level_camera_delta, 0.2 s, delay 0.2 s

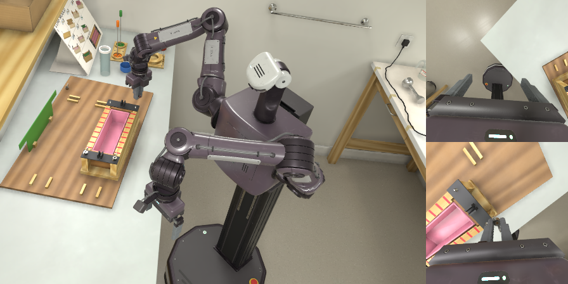R -138 1127 1398, -1 100 0, 62 1 78, 14. L 20 953 646, 0 100 0, -69 0 73, 110. Base. Camera 1280, 12 69 71, 99 -17 0

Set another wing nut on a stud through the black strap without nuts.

R503483471500416500486 L500500500500500500500 B500500500
